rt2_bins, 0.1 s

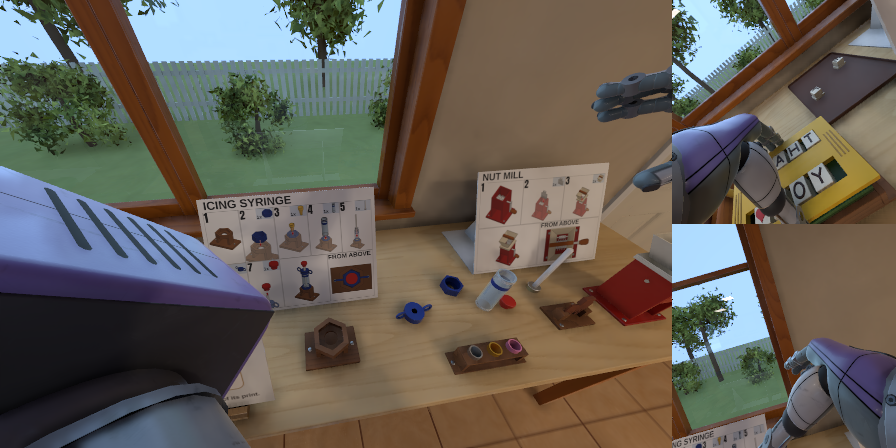R 428 -34 492, -11 85 -52, 89 32 33, 96, tips 15 -12 123, 21 106 124, 4 106 125, -13 107 122. L -210 602 78, 1 4 -100, -71 -71 -3, 96, tips 15 12 123, 21 -104 125, 4 -104 125, -12 -103 122. Base. Camera 99 52 559, 60 46 -65, 61 -79 0

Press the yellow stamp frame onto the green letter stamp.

0 128 128 128 128 128 128 0 128 128 128 128 128 128 128 128 128 128 128 128 128 128 127 128 128 128 27 128 128 128 128 128 128 128 128 128 128 128 128 128 128 128
